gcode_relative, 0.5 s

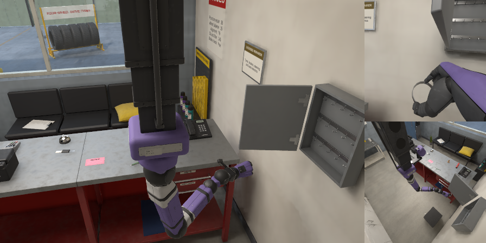R 340 -514 185, 61 -46 -65, -12 -86 50, 31, tips 16 10 123, 15 79 123, 7 32 70, -8 28 64, -17 31 56. Base. Camera -731 61 1123, 86 -17 -48, -20 -98 -1

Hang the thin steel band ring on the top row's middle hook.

G91 G1 X-85.2 Y-48.9 Z62.6 A-11.3 B-8.0 C-8.2 S16.2
